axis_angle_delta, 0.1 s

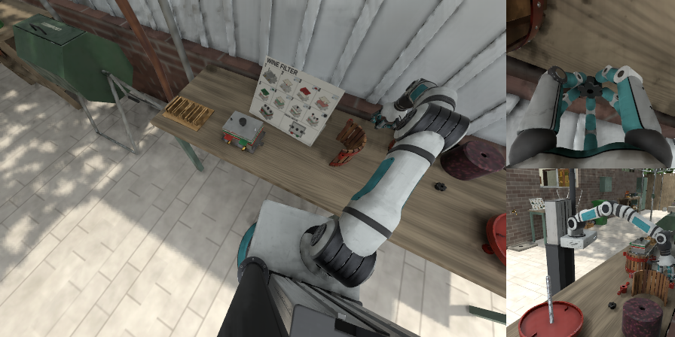R 785 -261 75, 24 -4 -97, 63 77 12, 35, tips 0 -24 146, 25 -8 146, 15 21 146, -15 21 146, -24 -8 146. Base. Camera 3 203 778, 41 13 -90, 29 -96 0

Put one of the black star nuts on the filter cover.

position: 0.0 -0.1 3.4; rotation: -0.69 -0.22 0.69 0.7; gripper: 2.0; thumb: 0.0 1.1 -0.6; index: -1.6 0.7 -0.8; middle: -1.1 -1.6 -1.0; ring: 1.1 -1.6 -0.9; little: 1.8 0.6 -0.9
base: 0.0 0.0 0.0
